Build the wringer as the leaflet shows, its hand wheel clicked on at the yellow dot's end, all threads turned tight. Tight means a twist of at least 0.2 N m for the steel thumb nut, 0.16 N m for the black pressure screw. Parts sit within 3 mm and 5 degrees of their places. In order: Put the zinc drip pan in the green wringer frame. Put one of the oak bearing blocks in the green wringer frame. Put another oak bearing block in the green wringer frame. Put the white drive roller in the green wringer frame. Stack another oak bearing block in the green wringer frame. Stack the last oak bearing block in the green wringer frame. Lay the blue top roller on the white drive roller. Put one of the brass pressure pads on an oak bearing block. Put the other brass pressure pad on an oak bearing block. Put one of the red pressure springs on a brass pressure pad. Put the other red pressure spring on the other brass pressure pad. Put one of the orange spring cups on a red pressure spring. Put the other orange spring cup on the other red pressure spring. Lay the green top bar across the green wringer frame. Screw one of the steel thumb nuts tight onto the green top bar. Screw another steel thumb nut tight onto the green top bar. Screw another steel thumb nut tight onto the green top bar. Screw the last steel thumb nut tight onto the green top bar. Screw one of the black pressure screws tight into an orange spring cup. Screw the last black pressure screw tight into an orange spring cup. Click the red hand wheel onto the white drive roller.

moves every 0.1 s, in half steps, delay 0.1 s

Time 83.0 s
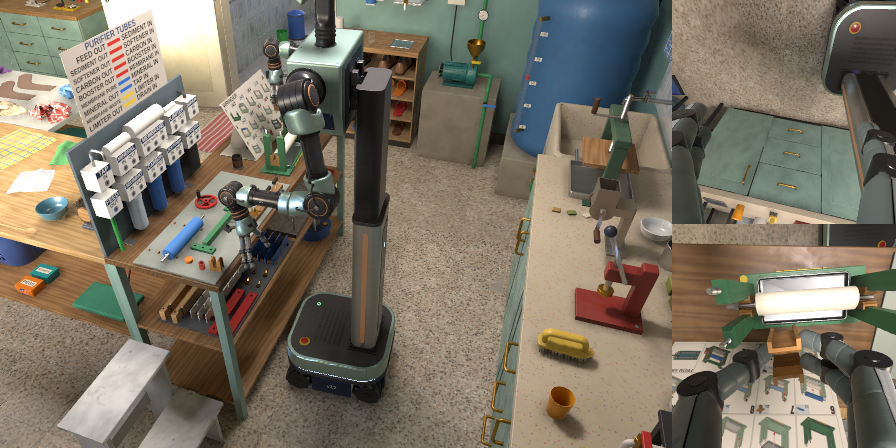C539 R438757797507600498472500404022t500481645i512520647m488522646e512706786 L430805594531592474531516594126t500575645i512426647m488426647e487743585

B506481480
B504489489
hold
hold
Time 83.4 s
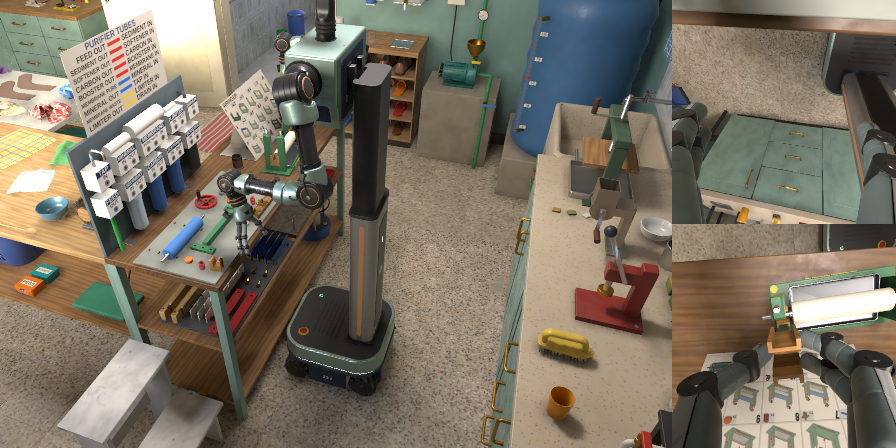C539 R447757811507600498466500406022t500481645i512520647m488522646e521706795 L425805609529592472537516591126t500575645i512426647m488426647e482743596

hold
hold
hold
hold
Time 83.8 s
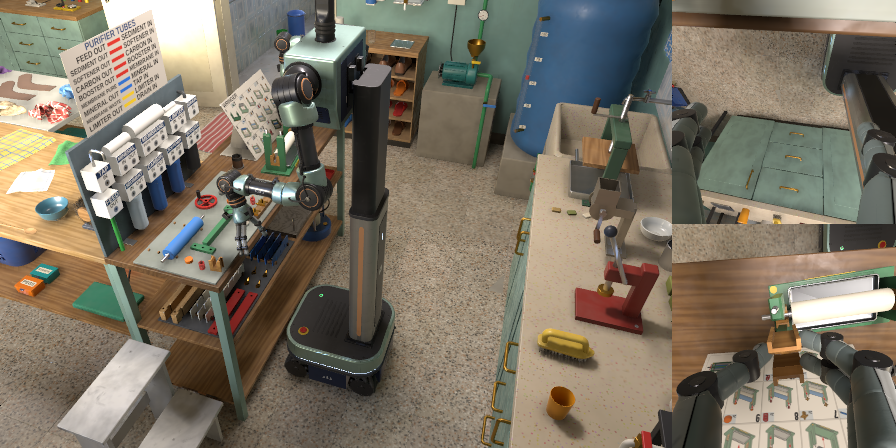C539 R447757809507600498466501406022t500481645i512520647m488522646e520706795 L425806608529592473537516592126t500575645i512426647m488426647e482743596

hold
hold
hold
hold
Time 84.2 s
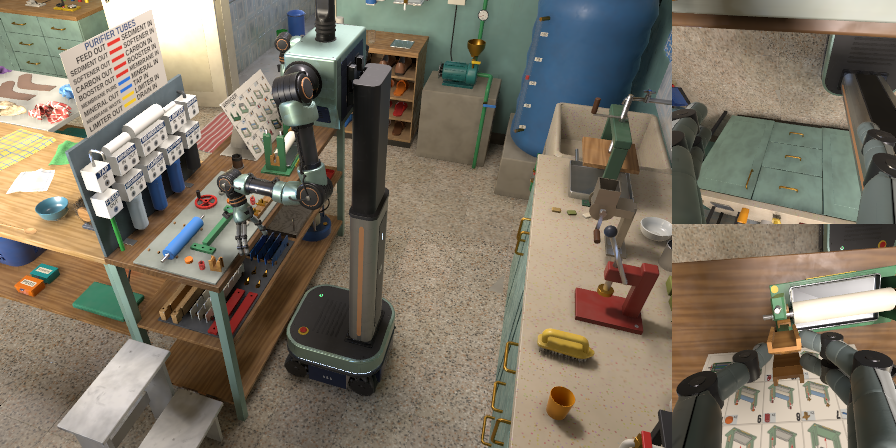C539 R447757810507600498466500406022t500481645i512520647m488522646e520706795 L425805609529592472537516592126t500575645i512426647m488426647e482743596

hold
hold
R505514503497498501500
R508528506497496501500
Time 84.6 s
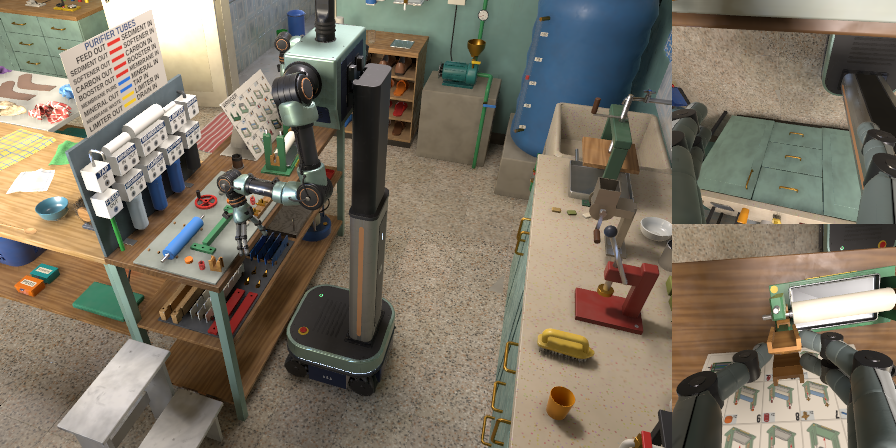C539 R447757810507600498466500406022t500481645i512520647m488522646e520706795 L425806608529592472537516592126t500575645i512426647m488426647e482743596

R508532503497496501500
R504530501
R503528499500498500500
R503530499
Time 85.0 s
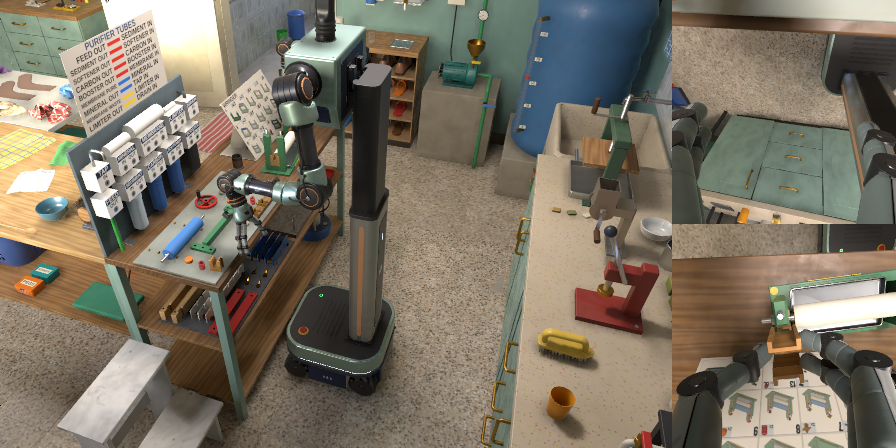C539 R448764811507600496469498405022t500481645i512520647m488522646e521709793 L425806608529592472537516592126t500575645i512426647m488426647e482743596

R501540498
R502554497
R502568497
R502574497
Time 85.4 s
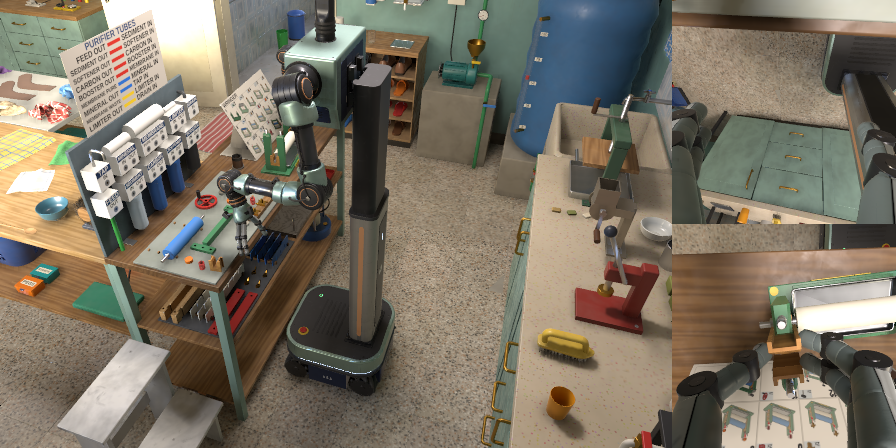C539 R448773811507600496469498405022t500481645i512520647m488522646e519716789 L425806608529592472537516592126t500575645i512426647m488426647e482743596

R501564498t500507498i500492497m500492498
R501548498
R501530498
R502520497
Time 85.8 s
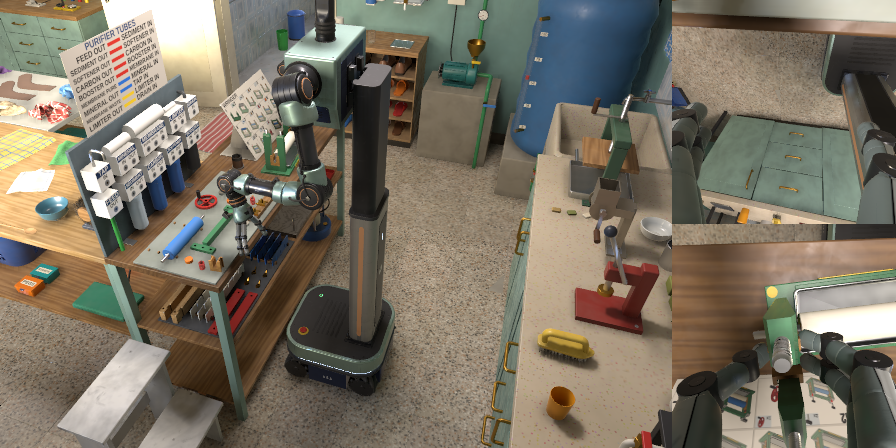C539 R448788811507600496469498405022t500481646i512520646m488521646e517723782 L425806608529592472537516592126t500575645i512426647m488426647e482743596

R501508498
hold
hold
hold
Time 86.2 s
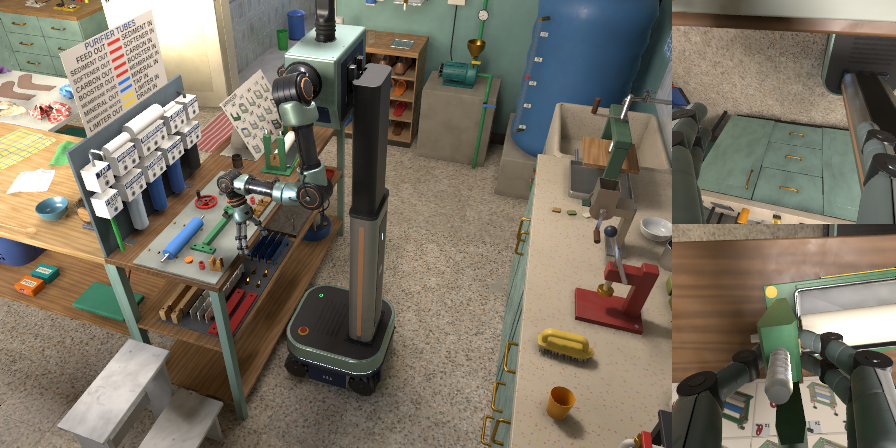C539 R448790811507600496469498405022t500481646i512519646m488521646e516725781 L425806608529592473537516592126t500575645i512426647m488426647e482743596

Rt500506498i500495498m500495498
Rt500502500i500498500m500498500
Rt500499500i500501500m500501500
Rt500498500i500502500m500502500
Rt500497500i500503500m500503500
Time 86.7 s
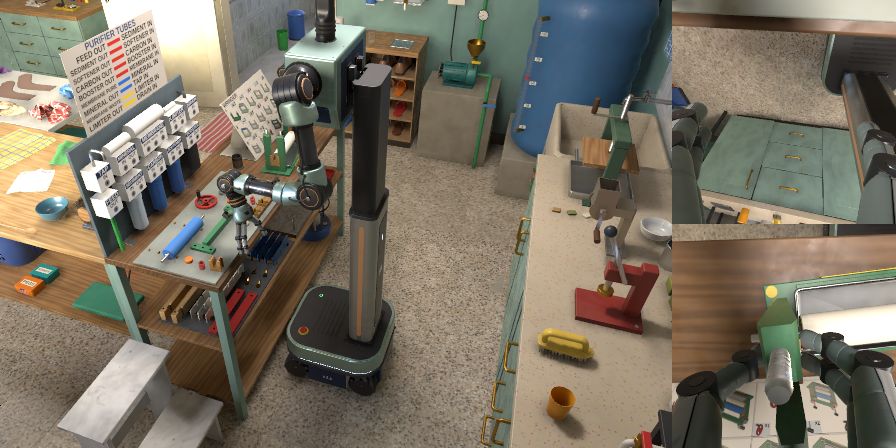C539 R448790811507600496469498405025t500479646i512521646m488522647e516725781 L425806608529592472537516592126t500575645i512426647m488426647e482744596

Rt500496500i500504500m500504500
Rt500491500i500508500m500507500
Ri500506500m500505500
hold
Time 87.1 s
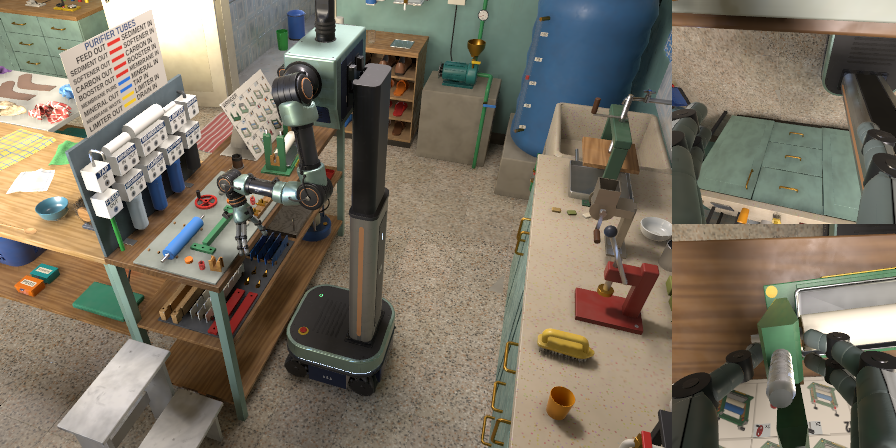C539 R448791811507600496469498405036t500473646i512526646m488527647e516725781 L425806608529592472537516592126t500575645i512426647m488426647e482743596

hold
R501496498
R501482498
R501466498
R502444497
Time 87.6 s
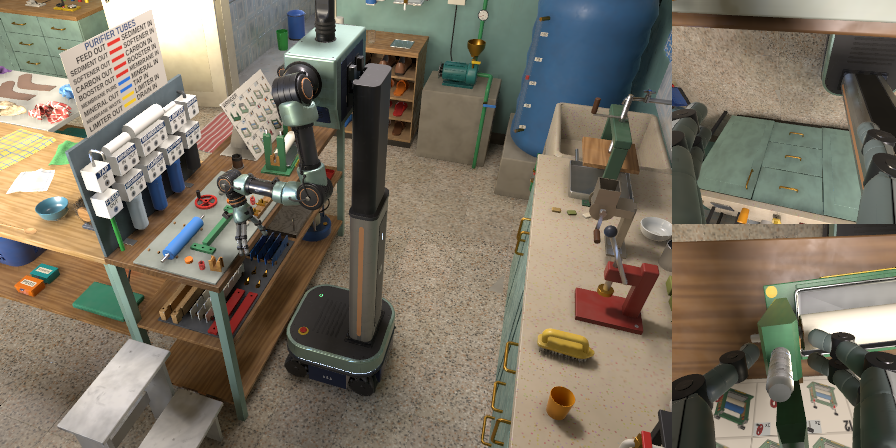C539 R448789811507600496469498405042t500469646i512529646m488529647e516724781 L425806608529592472537516592126t500575645i512426647m488426647e482743596

R502426497
R503414499
R501412498500502500500i500501500m500501500
R492434497499516502500
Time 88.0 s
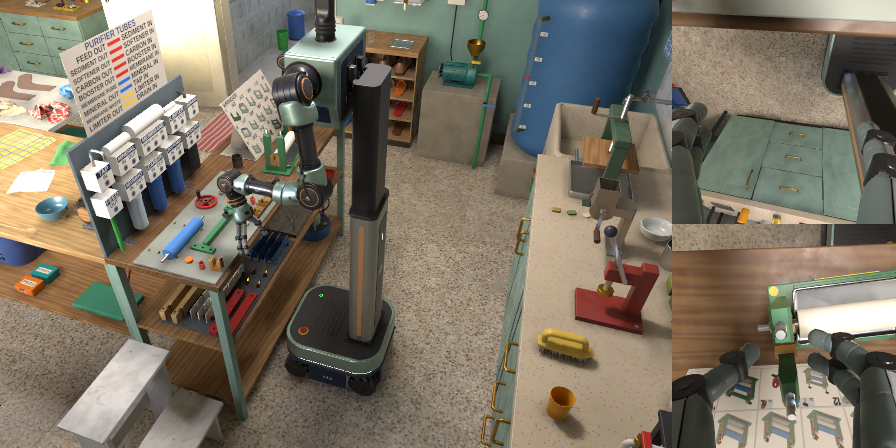C539 R448775811507600496469499405042t500469646i512529646m488529647e519716788 L425806608529592472537516592126t500575645i512426647m488426647e482743596

R485462497501530503500
R485484497501528503500
R489492495500520500500
R495496497500512500500
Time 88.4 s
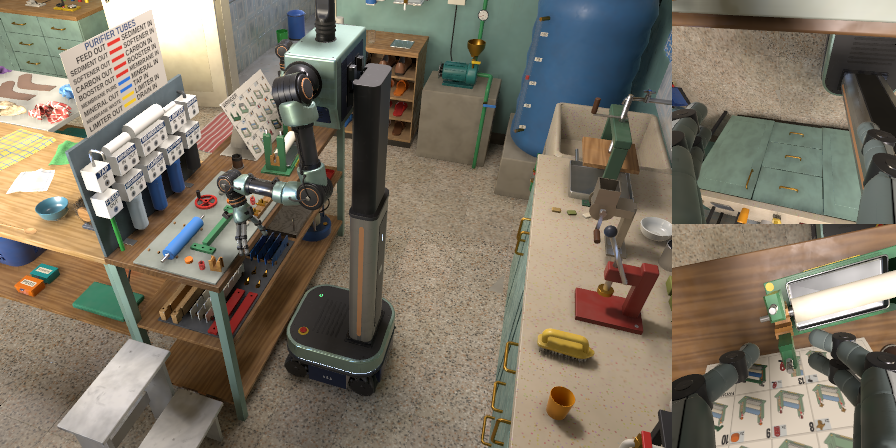C539 R445765811505600496454498411043t500469646i512530646m488529647e519712791 L425806608529592472537516592126t500575645i512426647m488426647e482744596

hold
hold
hold
B500502502
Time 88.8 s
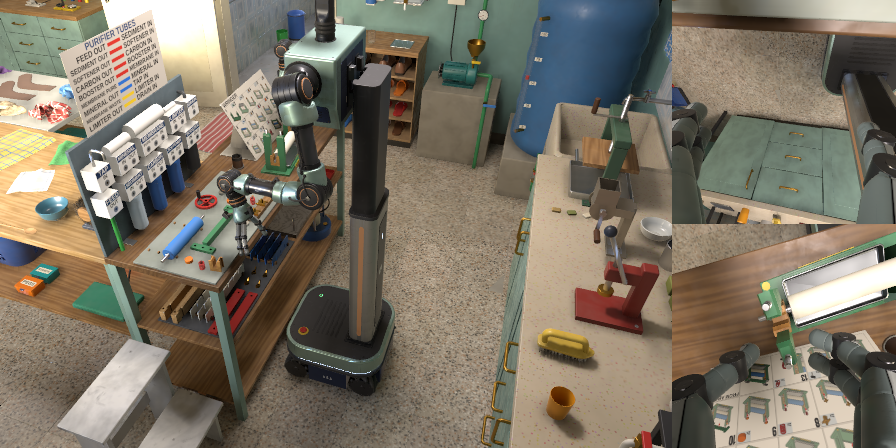C539 R445765811505600495450498414043t500469646i512530646m488529647e518713791 L425806608529592472537516592126t500575645i512426647m488426647e482743596

B498507506
B496515513
B494524520
B493532527
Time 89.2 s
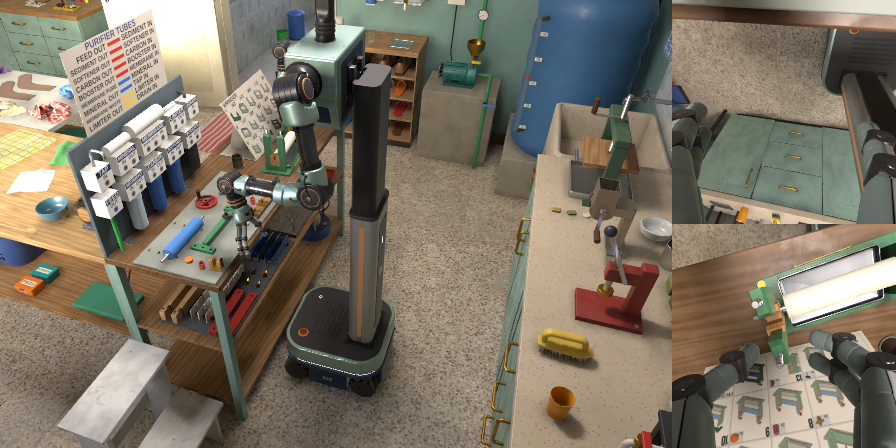C539 R442766808505600495451498413043t500469646i512530646m488529647e515713788 L426805605529592473535516592126t500575645i512426647m488426647e483743593

B491538532
B489544538
B487551544
B485556548
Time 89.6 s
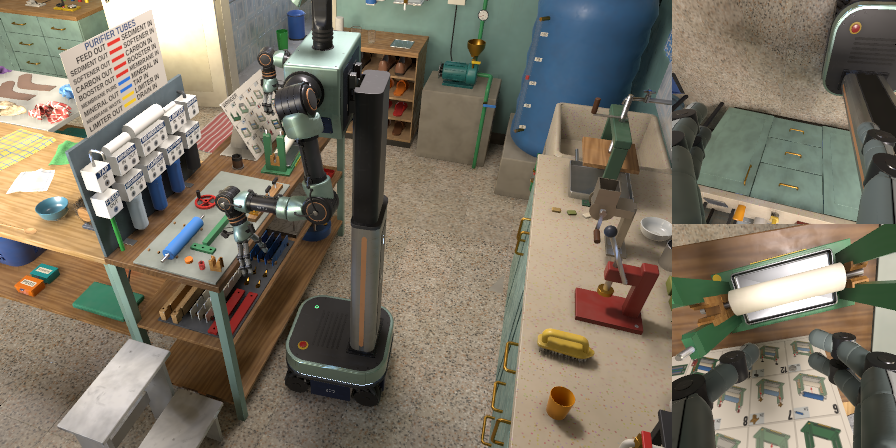C539 R427765784505600496460498408043t500469646i512530646m488529647e502713772 L431806580532592476526516595126t500575645i512426647m488426647e489743574

B484560552
B482564556
B482565557
B481569560
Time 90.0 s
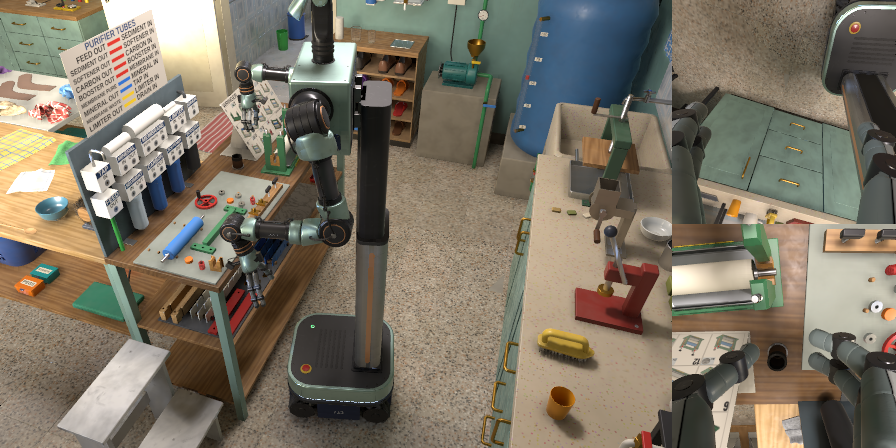C539 R409765745506600497474498403043t500469646i512530646m488529647e485713745 L444806544535592481512516598126t500575645i512426647m488426647e502743547

B482568559
B481569560
B482566558
B482564556
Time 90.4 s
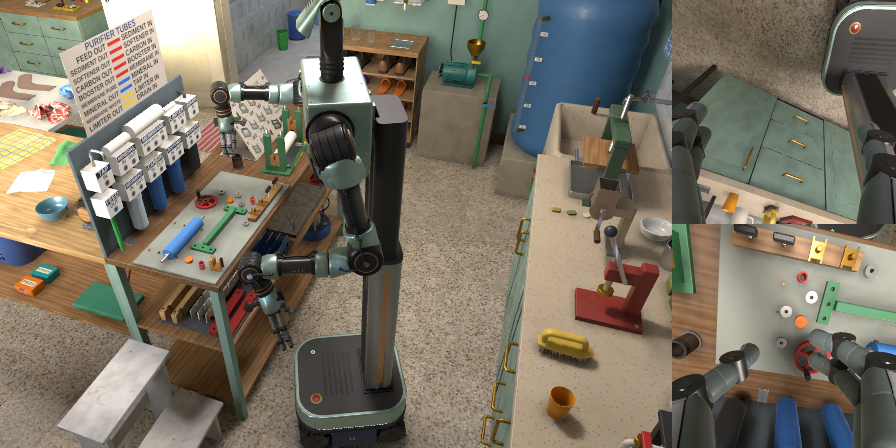C539 R395765695506600498492498400043t500469646i512530646m488529647e470713709 L466805504538592488494516599126t500575645i512426647m488426647e523743518

B483562554
B485558550
B487552545
B488547541
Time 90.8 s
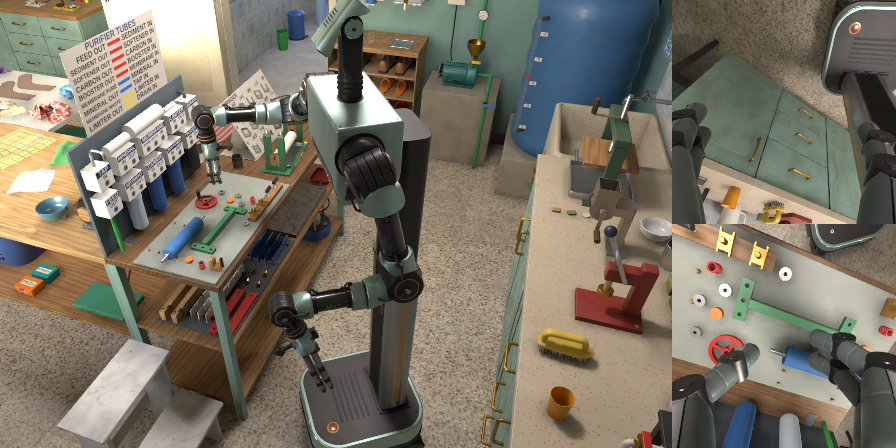C539 R390765648507600499509499400043t500469646i512530646m488529647e462713675 L491806471539592495477515596126t500575645i512426647m488426647e545743495

B489541536
B491536531
B493527524
B495520517
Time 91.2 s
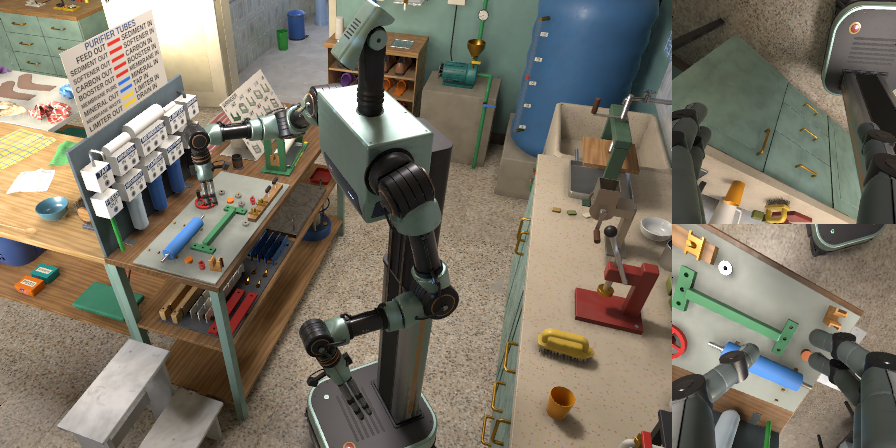C539 R392765617506600500520499402043t500469646i512530646m488529647e460713651 L512806452540592499467516593126t500575645i512426647m488426647e563743481

B497513511
hold
hold
R499504504 B500500500
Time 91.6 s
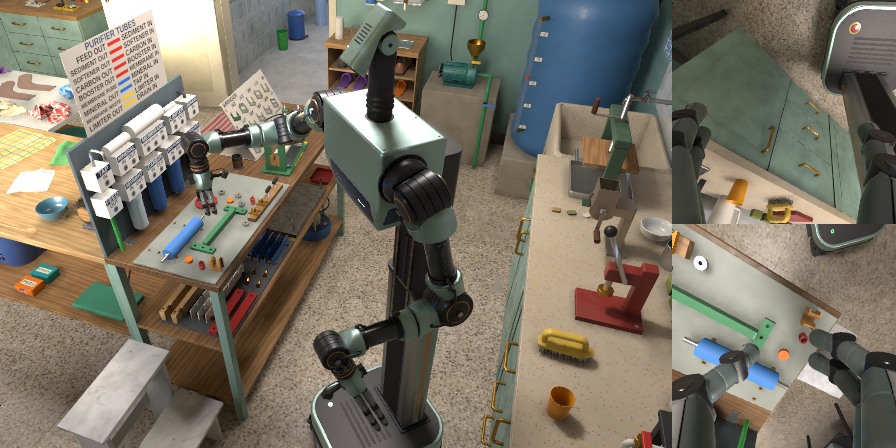C539 R393765606506600500523499403043t500469646i512530646m488529647e460713643 L520806446540592500463515592126t500575645i512426647m488426647e569743477

R502518494500508500500
R504534479500518500500
R507556464502528501500
R507578457503536499500
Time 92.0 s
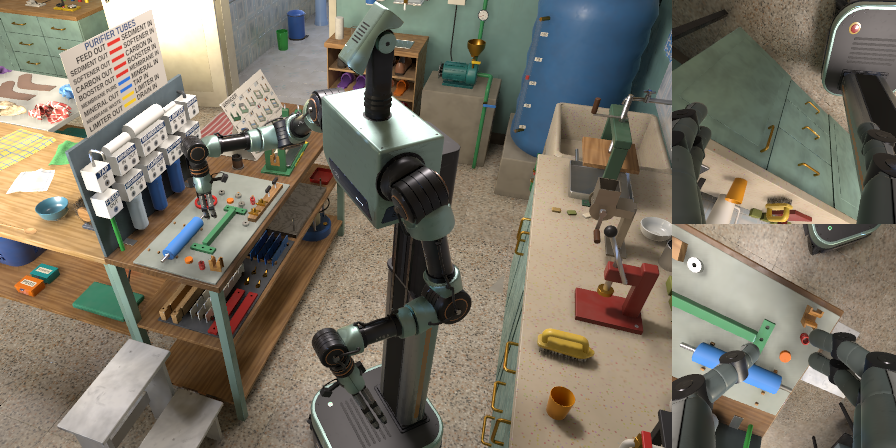C539 R393770605507600499517498401043t500469646i512530646m488529647e461717640 L519805447540592500464516592126t500575645i512426647m488426647e569743478

R507594454503542499500
R504596455503542499500
R503586459503538499500
R504572464500532500500
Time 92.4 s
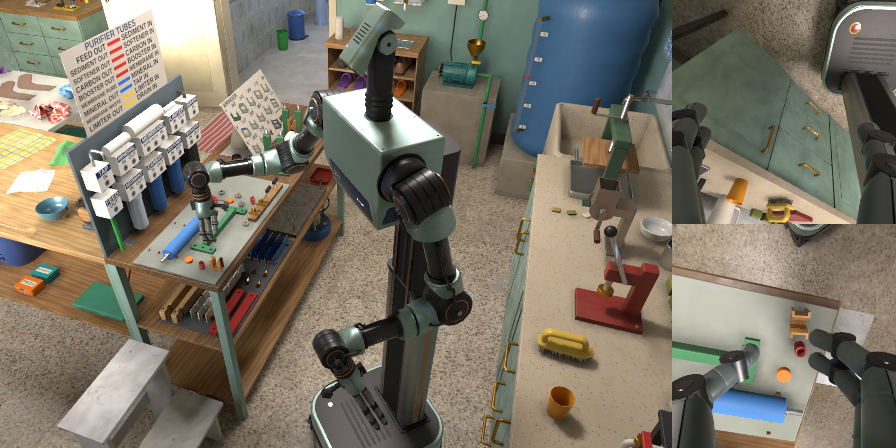C539 R394789596508600499488500401043t500469646i512530646m488530647e464730624 L519806447540592500464516592126t500575645i512426647m488426647e569743478

R505548474501522503500
R504526486502514501500
R503510495
hold
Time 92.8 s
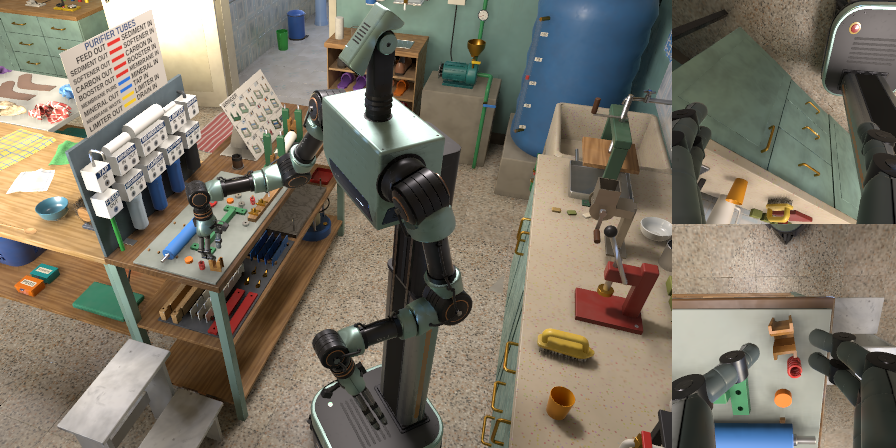C539 R394800590508600499470501405043t500469646i512530646m488530647e465735616 L519806447540592500464516592126t500575645i512426647m488426647e569743478

hold
hold
R505512503499500502500
R506526506
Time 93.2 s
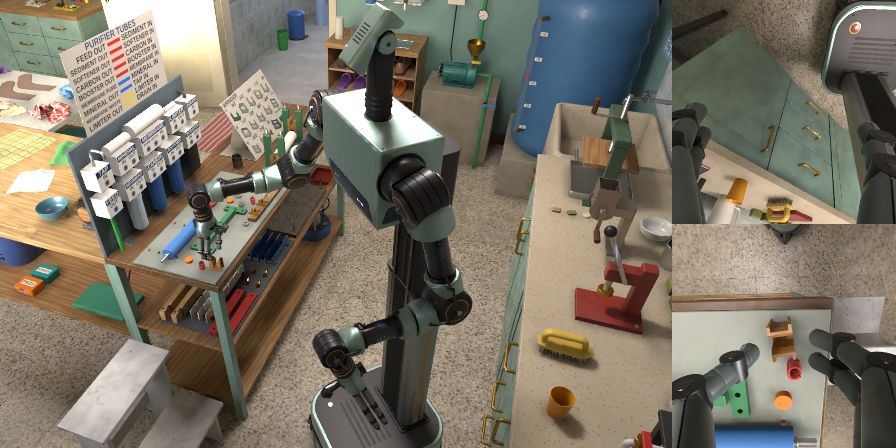C539 R394801590507600498470501405043t500469646i512530646m488530647e465735615 L519806447540592500464516592126t500575645i512426647m488426647e569743478

R507534504
R505536503
R503530502
R503518499
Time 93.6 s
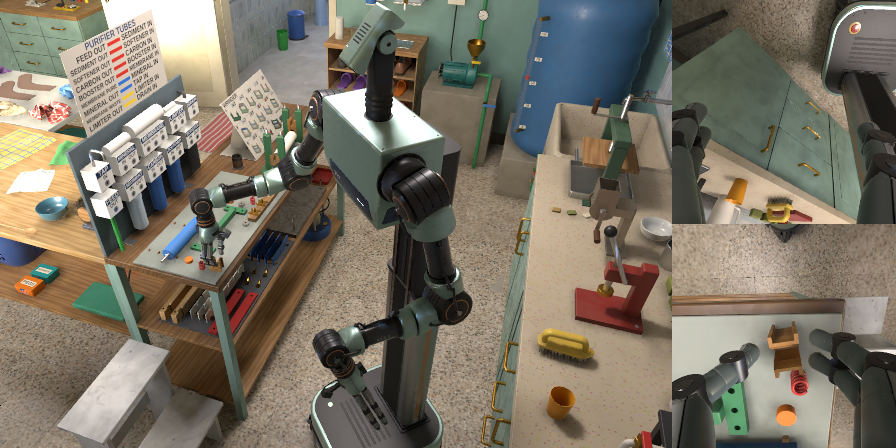C539 R395809591507600498470500405043t500469646i512530646m488530647e466736614 L519806447540592500464516592126t500575645i512426647m488426647e569743478

R501506498
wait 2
Rt500505499i500496500m500496500
Rt500506499i500495500m500495500
Rt500506500m500495500
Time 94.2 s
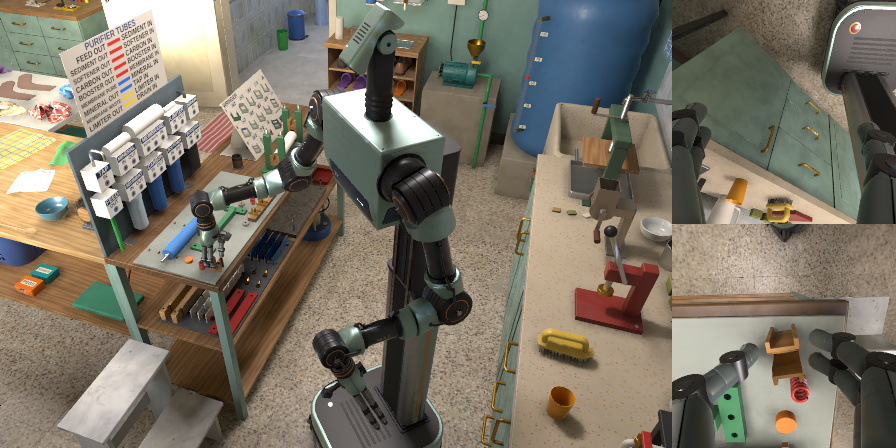C539 R395811591507600498470500405042t500470646i512529646m488529647e466737613 L519806447540592500464516592126t500575645i512426647m488426647e569743478

Rt500505500i500496500m500495500
Rt500505500i500496500m500495500
Rt500505500i500496500m500495500
Rt500505500i500496500m500495500
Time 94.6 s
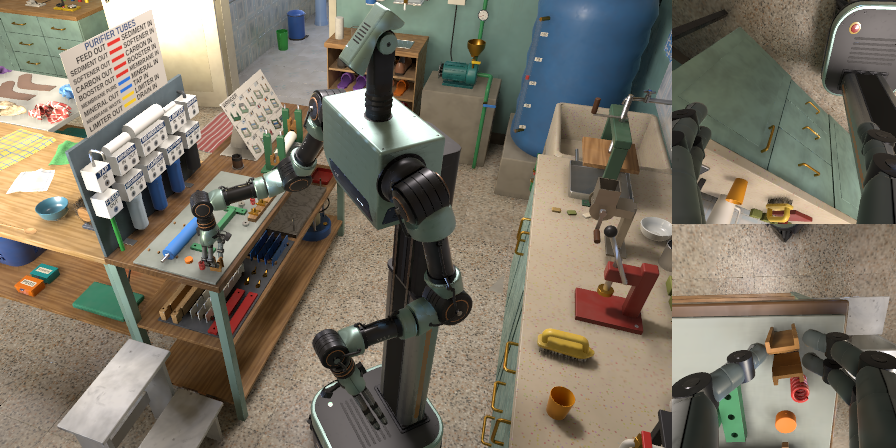C539 R395811591507600498470500405029t500477645i512524646m488523647e466737613 L519806447540592500464516592126t500575645i512426647m488426647e569743478

Rt500499500i500496500m500499500
Rt500499500i500496500m500501500
Rt500504499i500499500m500497499
Rt500509497i500498499m500495498
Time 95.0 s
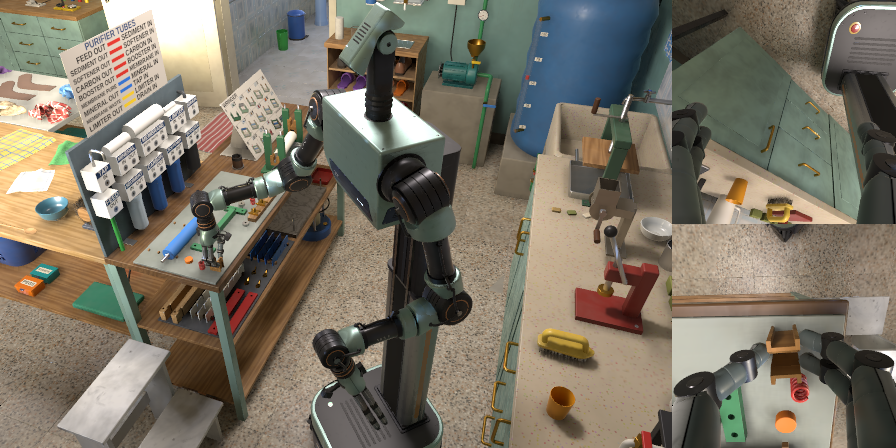C539 R395811591507600498470500405025t500478646i512520647m488521647e466737613 L519806447540592500464516592126t500575645i512426647m488426647e569743478

Rt500512496i500496498m500492498
Rt500510497i500494498
Rt500508497
hold
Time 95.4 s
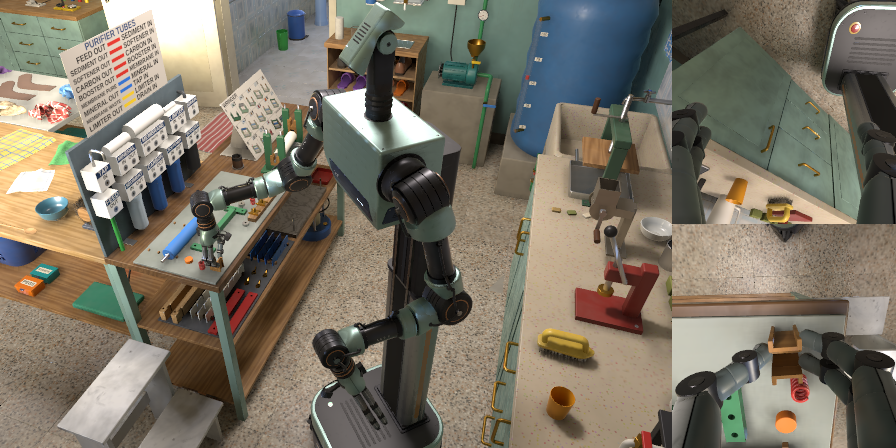C539 R395811591507600498470500405022t500481645i512521646m488520647e466737613 L519806447540592500464516592126t500575645i512426647m488426647e569743478

hold
R501480503500496500500
R498458506500492500500
R494436520500486500500
R488420533500480500500
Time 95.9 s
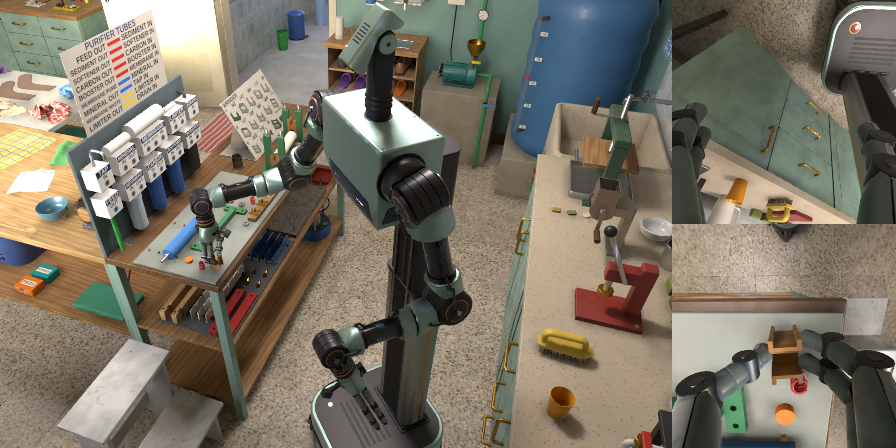C539 R394807591507600498472500404022t500481645i512521646m488520647e466736615 L519806447540592500464516592126t500575645i512426647m488426647e569743478

R482412541499478497500
R480408544499478497500
R481404543501476498500
R485402540500476500500
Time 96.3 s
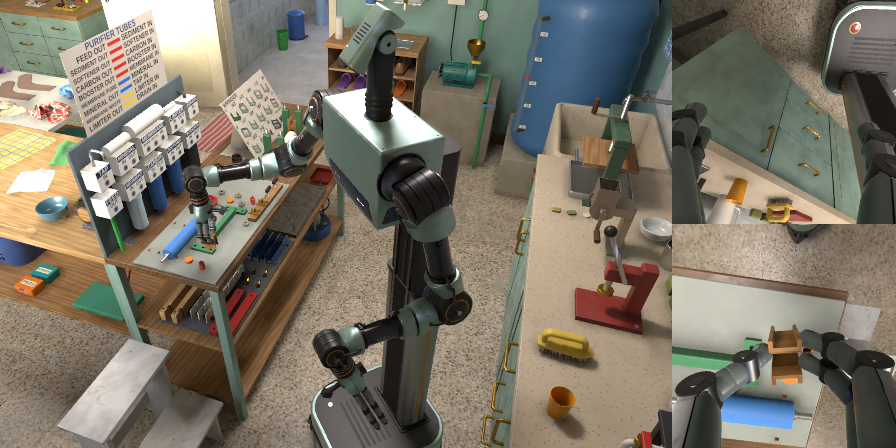C539 R390789599508600499488500401022t500481645i512521646m488520647e461729625 L519806447540592500464516592126t500575645i512426647m488426647e569743478

R492402538500476500500
R501404534500476500500
R512414532499478502500
R518430527497482501500
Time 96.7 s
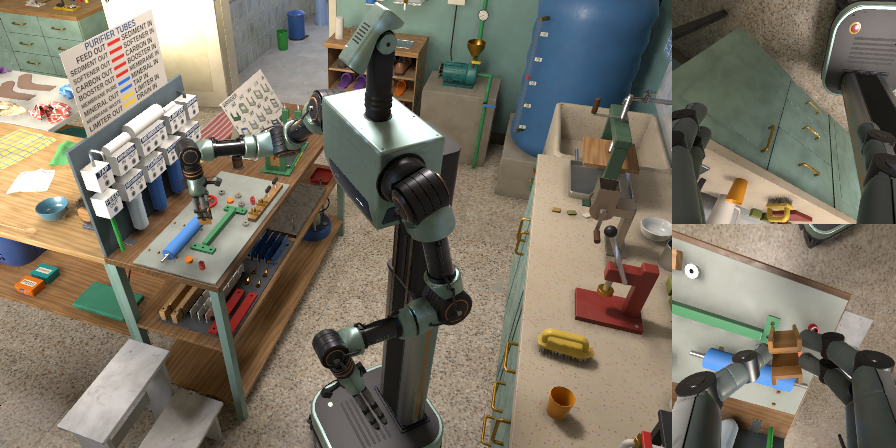C539 R388768608508600501506501400022t500481645i512521646m488520647e457717637 L519806447540592500464516592126t500575645i512426647m488426647e569743478

R518454517498490499500
R513472509500494500500
R509488501
hold
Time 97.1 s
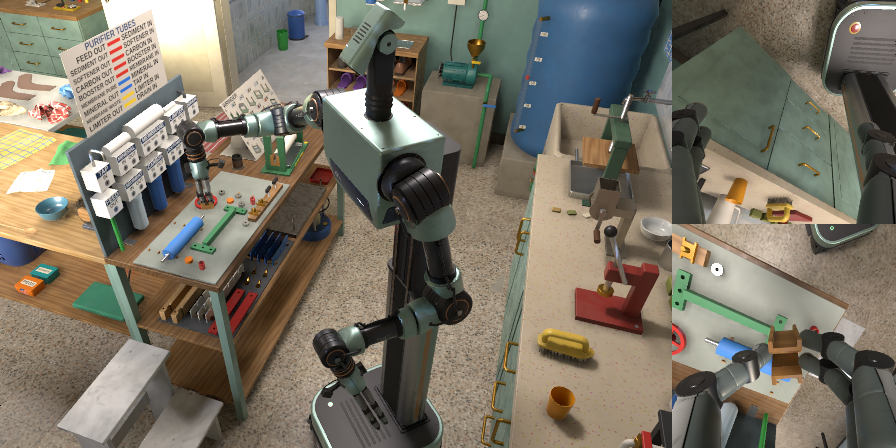C539 R391757612507600501515500401022t500481645i512521646m488520647e458706647 L519805447540592500464516592126t500575645i512426647m488426647e569743478

hold
hold
hold
hold
hold
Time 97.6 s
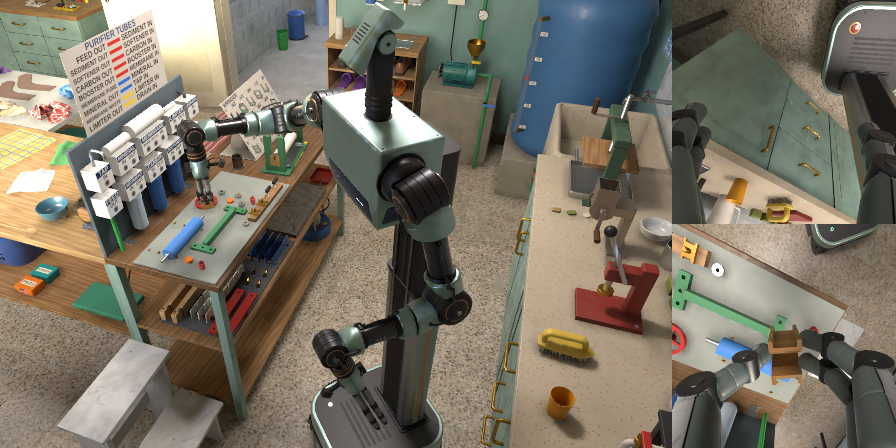C539 R391757612507600501516500401022t500481645i512521646m488520647e458705647 L519806447540592500464516592126t500575645i512426647m488426647e569743478

R503496499
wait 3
B500497498
B500489490
B499478480
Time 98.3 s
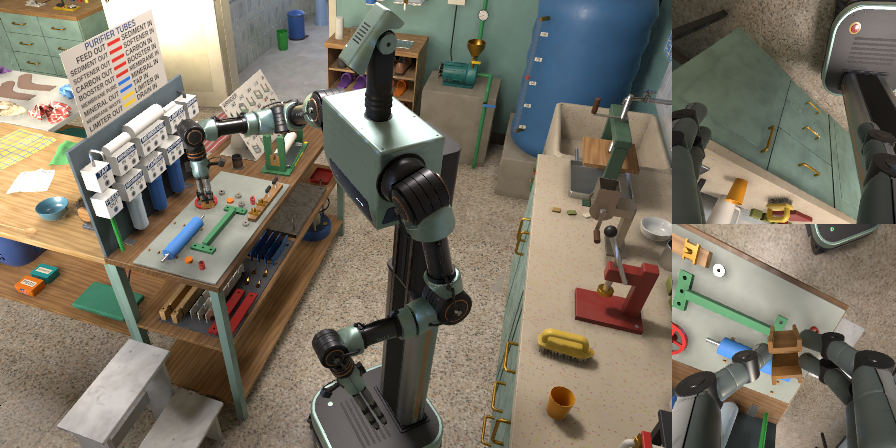C539 R392757613507600501515500401022t500481645i512521646m488520647e458705648 L519806447540592500464516592126t500575645i512426647m488426647e569743478

B498467469
B497456459
R500504514 B496447452
Rt500507498 B495441447
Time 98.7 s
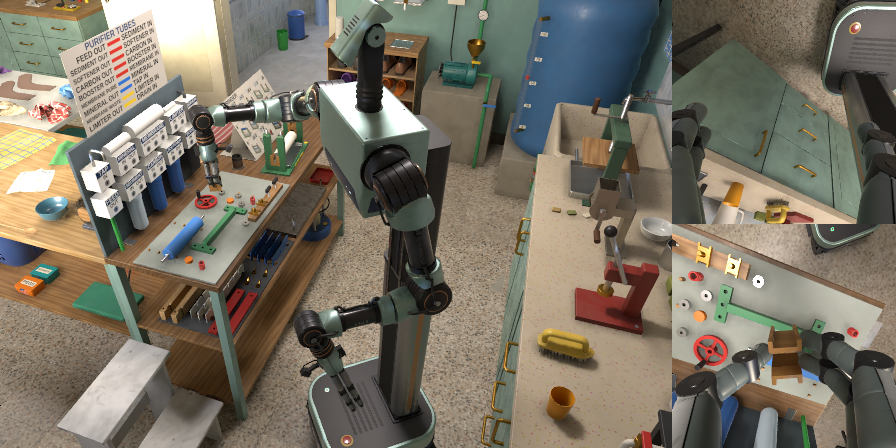C539 R394757642507600501505500400022t500481645i512521646m488520647e463705667 L504806464540592496474515595126t500575645i512426647m488426647e558743488

B495436442
B495435440
B494434438
B494436440
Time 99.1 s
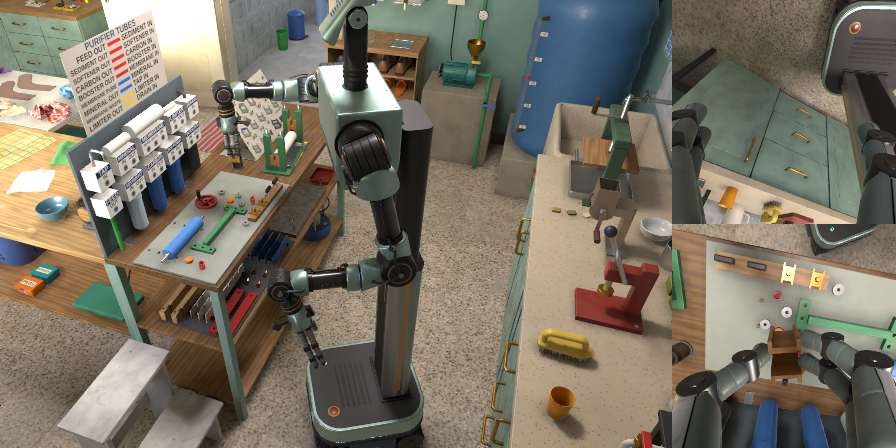C539 R405757692507600499488500401022t500481645i512521646m488520647e477705703 L482805498538592489490516598126t500575645i512426647m488426647e541743510

B494439444
B495447451
B497454457
B498466467
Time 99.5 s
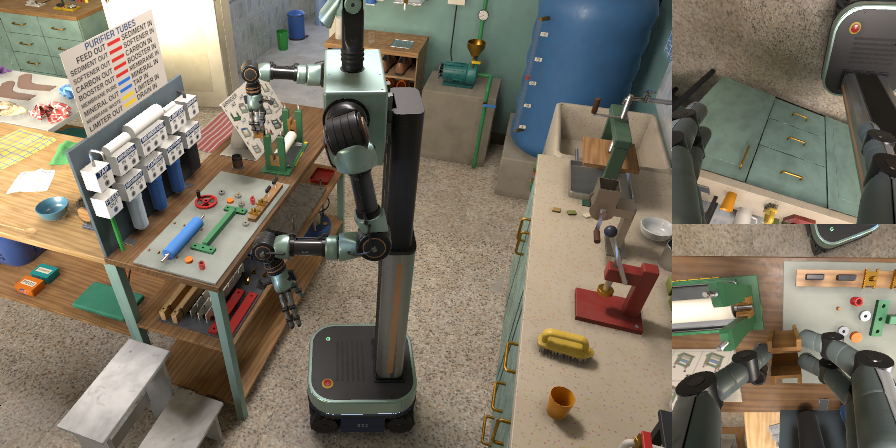C539 R423757736507600498472500404022t500481645i512520646m488520647e497705736 L468805532536592482507516598126t500575645i512426647m488426647e527743535

B499475476
B499487487
hold
hold
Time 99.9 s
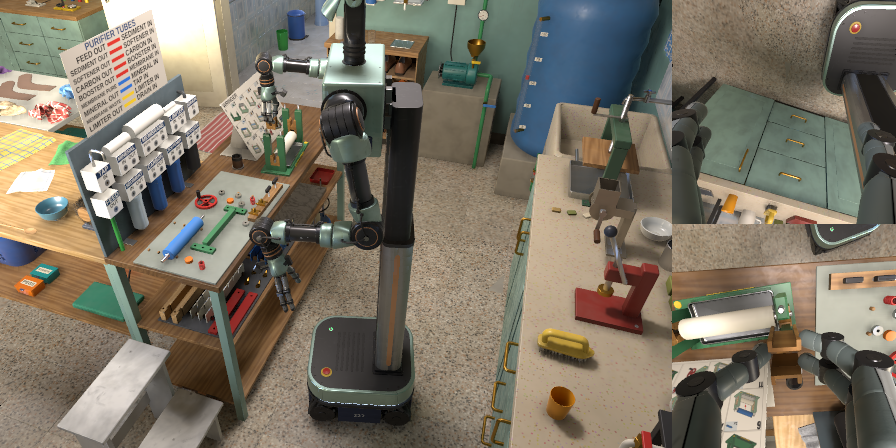C539 R432757751507600497466500406022t500481645i512520646m488520647e507705749 L464805545535592480513516598126t500575645i512426647m488426647e522743546

hold
hold
hold
hold
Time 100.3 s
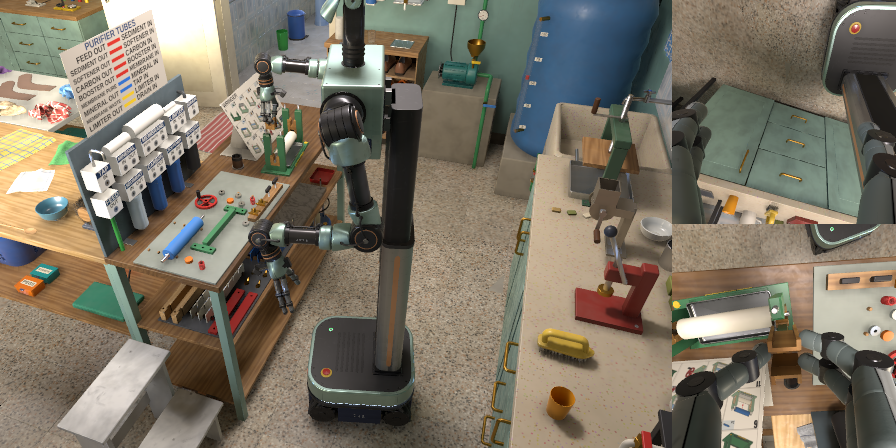C539 R432757749507600498466500406022t500481645i512520646m488520647e507705749 L464806543535592481512516598126t500575645i512426647m488426647e522743546

hold
hold
hold
hold
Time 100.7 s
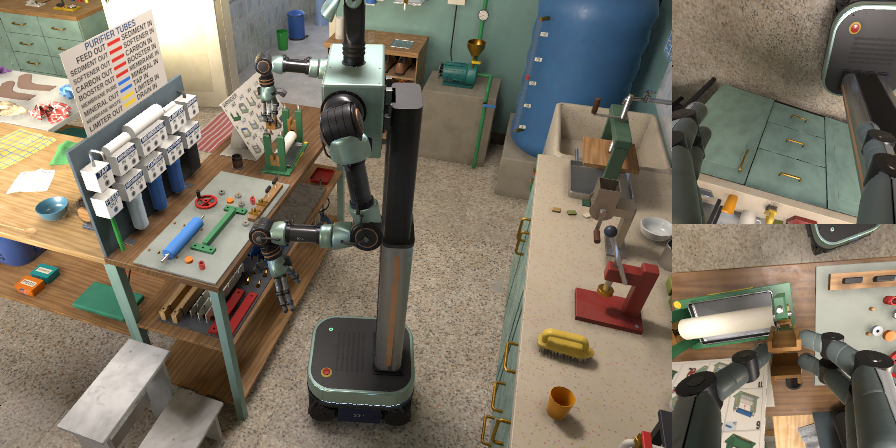C539 R432757750507600498466500406022t500481645i512520646m488520647e507705749 L464805544535592481512516598126t500575645i512426647m488426647e522743547

hold
hold
hold
hold
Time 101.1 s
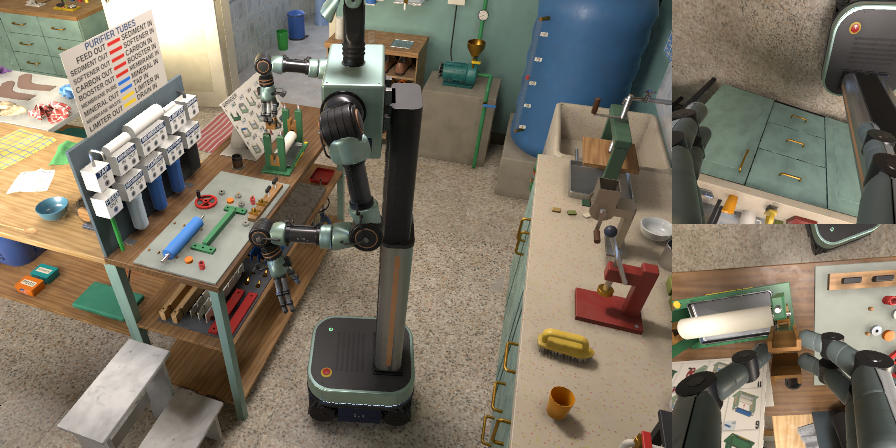C539 R432757750507600498466500406022t500481645i512520646m488520647e507705749 L464806544535592481512516598126t500575645i512426647m488426647e522743547

R506512499500494500500
R509528501499486502500
R509534501499488502500
R506530502499492502500
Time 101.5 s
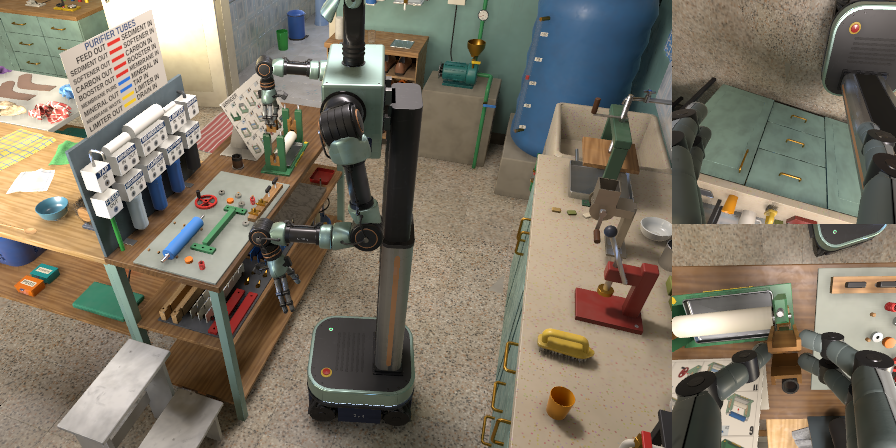C539 R433761750506600497472499404022t500481645i512520646m488520647e508706749 L464806544535592481512516598126t500575645i512426647m488426647e522743547

R503528499
R501530498
R501542498
R502558497
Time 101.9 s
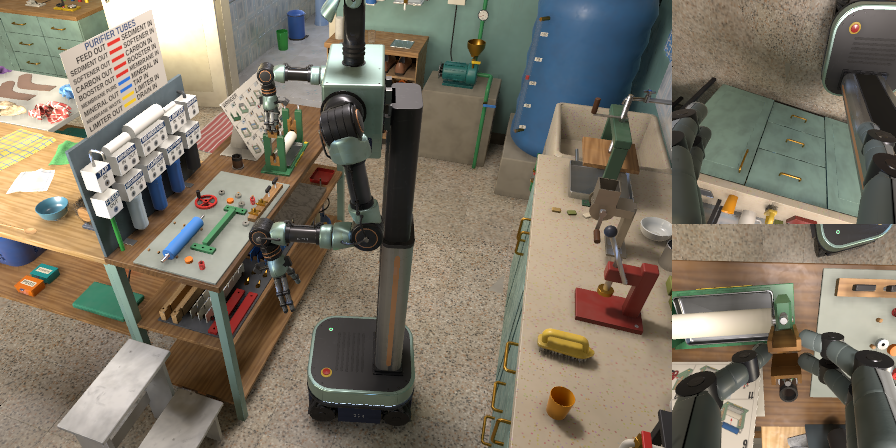C539 R433769751506600497474498403022t500481645i512520646m488520647e509710746 L464806544535592481512516598126t500575645i512426647m488426647e522743547

R502570497
R501574498
R503562499
R501544498
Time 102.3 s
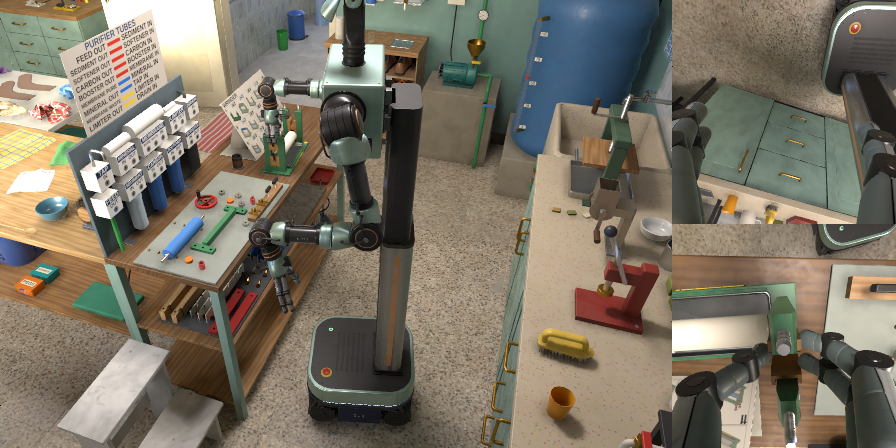C539 R433784751506600496474498403022t500481645i512520646m488520647e508719739 L464806544535592481512516598126t500575645i512426647m488426647e522743547

R502526497
R502516497t500507498i500493497
R503506499
R503500499502500501500
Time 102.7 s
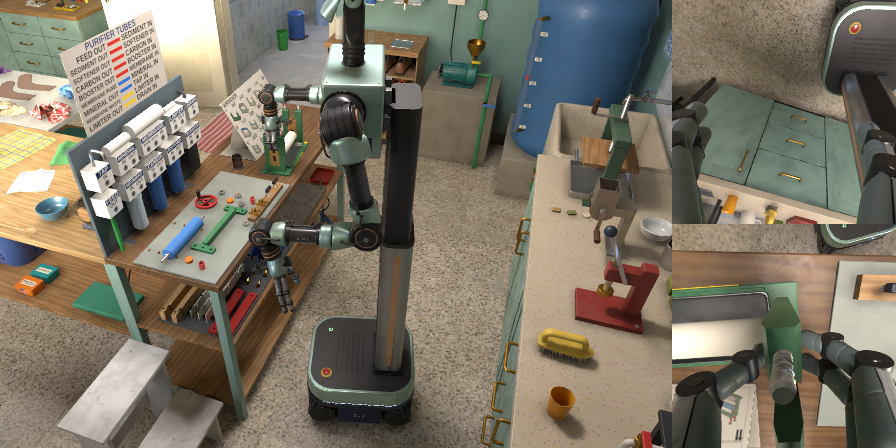C539 R433790751506600497474498403022t500481645i512520646m488520647e507723736 L464806544535592481512516598126t500575645i512426647m488426647e522743547

hold
hold
Rt500506498i500496499m500495498
Rt500502500i500498500m500498500
Rt500499500i500501500m500501500
